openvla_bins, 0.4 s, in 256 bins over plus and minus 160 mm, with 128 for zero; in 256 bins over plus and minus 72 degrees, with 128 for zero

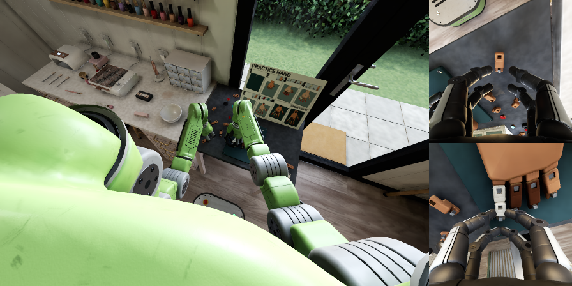R 103 1 847, -10 61 78, 78 54 -32, 12, tips 19 -13 146, 18 14 146, -18 5 146, -18 -5 146. L -47 -45 858, 10 35 93, -69 -65 32, 27, tips 19 21 146, 18 -22 147, -18 -22 147, -18 22 147. Base. Camera 798, 0 -44 -90

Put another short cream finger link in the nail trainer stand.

129 128 128 125 126 129 26 128 110 136 128 153 141 128 153 144 128 103 144 128 128 128 128 128 128 54 128 128 128 128 128 128 128 128 128 128 128 128 128 128 128
